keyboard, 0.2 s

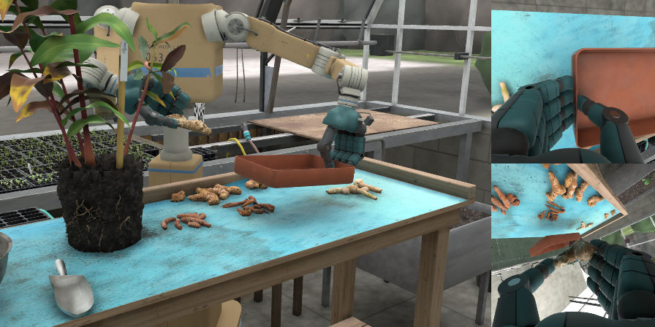R -212 283 1717, 89 45 5, 11 -33 94, 64, tips 0 -48 180, 43 42 183, 14 42 183, -14 42 183, -43 42 183. L 276 427 1702, -19 96 -19, -81 -27 -53, 0, tips 0 15 179, 43 -9 183, 14 -9 183, -14 -9 183, -43 -9 183. Camera 563, 0 24 97, 100 -2 0

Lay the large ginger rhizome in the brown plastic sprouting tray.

R> d2 r1 s1 x15 L> a38 w12 e2
